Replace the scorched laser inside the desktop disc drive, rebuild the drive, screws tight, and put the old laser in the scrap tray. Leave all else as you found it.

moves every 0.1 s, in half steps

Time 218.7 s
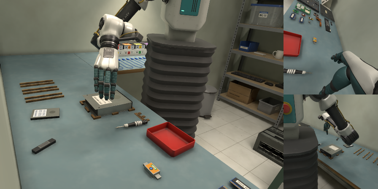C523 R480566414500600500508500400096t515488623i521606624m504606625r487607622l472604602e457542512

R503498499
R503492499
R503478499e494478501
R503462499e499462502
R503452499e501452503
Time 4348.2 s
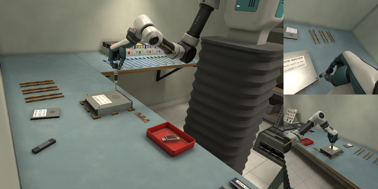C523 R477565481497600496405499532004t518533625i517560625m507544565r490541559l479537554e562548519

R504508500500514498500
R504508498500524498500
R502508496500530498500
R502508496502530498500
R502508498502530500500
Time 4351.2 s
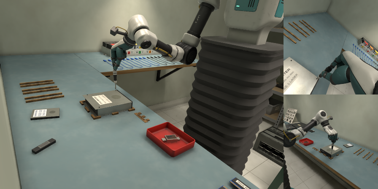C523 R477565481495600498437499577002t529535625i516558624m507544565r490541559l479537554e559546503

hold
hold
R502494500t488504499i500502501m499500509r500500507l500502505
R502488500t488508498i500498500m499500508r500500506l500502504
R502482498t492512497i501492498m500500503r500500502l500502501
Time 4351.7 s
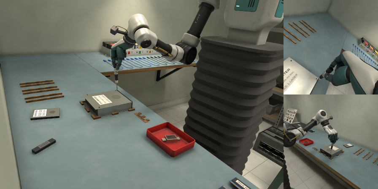C523 R477564481495600498437499577004t517535625i515563626m506543573r490540564l479539558e558546503

R502482498t501513496i502487496m500500497r500500497l501501497
R502486498t504513496
Rt504513496m500500497r500500497l501501498
Rm500500497r500500497l500500498
hold
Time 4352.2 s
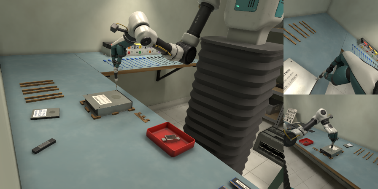C523 R477562481495600498437499577003t521536625i515562626m506543567r490540559l479540554e558546503

Rm500500498r500501498l501499500
hold
Rm500500499
Rl501499500
hold
Rt500512496
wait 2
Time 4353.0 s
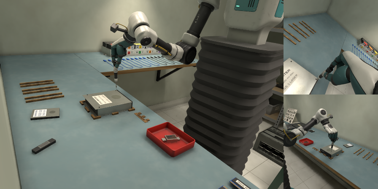C523 R477562481495600498437499577003t521536625i515562626m506543566r491541558l480538554e558546503

hold
hold
R503492490503460510500
R500486480506422521500
R488488479504404519500
R472490479501400510500
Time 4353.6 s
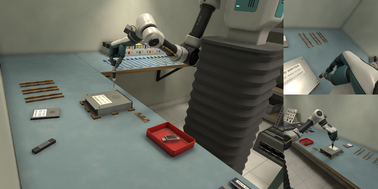C523 R476561478487599496410490543003t521536625i515562626m506543566r491541558l480538554e565549511

R458492479500400504500
R454494477500400500500
R457496475500402500500
R459496475498406500500
R460496477498412500500
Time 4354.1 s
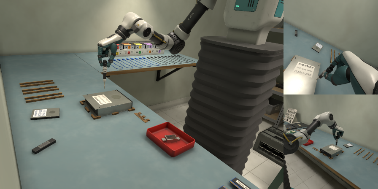C523 R464561472494599488410489457003t521536625i515562626m506543566r491541558l480538554e548539539

R462494478498418500500
R462494478498420500500
R460496477500422500500
R458496477500424500500
R467498476498436500500
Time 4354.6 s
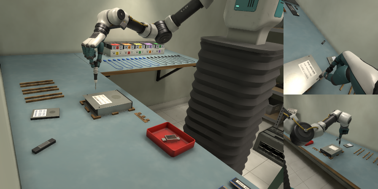C523 R454561467504599487461490408003t521536625i515562626m506543566r491541558l480538554e528527534

R476498481498450500500
R482500486498460502500
R481500488500464502500
R482500486500464502500
R485498486500468500500
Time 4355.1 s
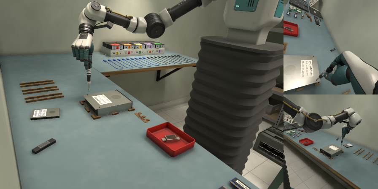C523 R448562462509599488499488401003t521536625i515562626m506543566r491541558l480538554e517517514

R495498491500482500500
hold
hold
hold
hold
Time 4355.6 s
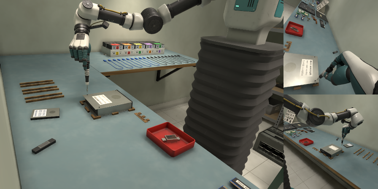C523 R447562461510599489507488401003t521536625i515562626m506543566r491541558l480538554e514513509

hold
R504494498
hold
hold
R506504503
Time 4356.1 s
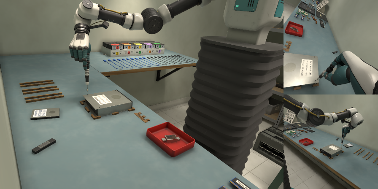C523 R447562461510599489507488401003t521536625i515562626m506543566r491541558l480538554e514513509

R506510505
R504510502
R504504500
hold
R504498500
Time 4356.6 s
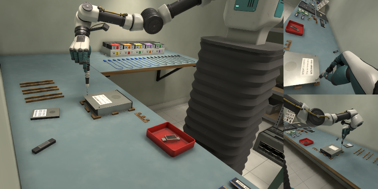C523 R447565462510599489507488401002t521536625i515562626m506543566r491541558l480538554e514513509

hold
hold
R504498502500520500500
R506498503500540500500
R509498505500550500500
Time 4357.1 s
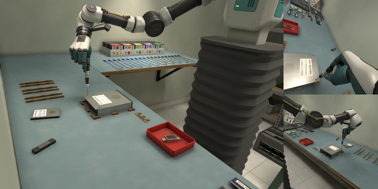C523 R446565462508599488493489401002t522536625i515562626m506543566r491541558l480538554e518518514

R510500503500554500500
R508500501500564500500
R510500499500576500500
R512500499498584502500
R510500499498588502500
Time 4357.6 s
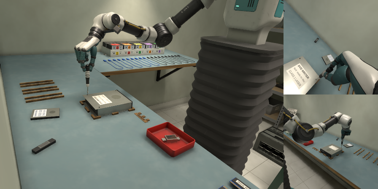C523 R448565463500599485437488423002t522536625i515562625m506543566r491541558l480538554e532531526

R510500499500588500500
R508500497500588500500
R509500495500592500500
R509500495502594500500
R509500493502600500500
